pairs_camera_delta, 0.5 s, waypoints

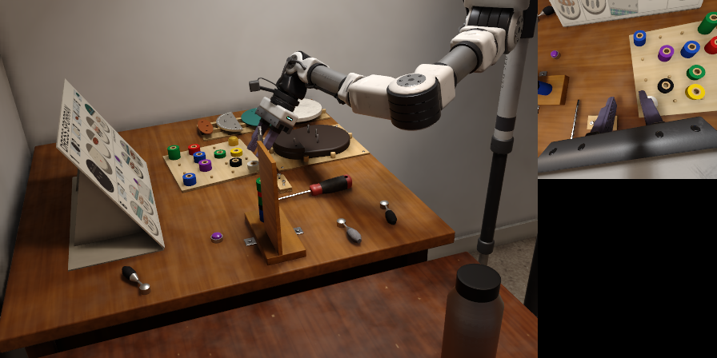R -29 -71 1363, -49 86 15, -45 -40 80, 40. Base. Camera 659, -7 -88 -48

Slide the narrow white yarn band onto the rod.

position x=-9 y=-10 z=+40 rotation rx=+0.2 ry=+0.5 rz=+0.3 | base forward=+0 left=+0 turn_left=+0.0
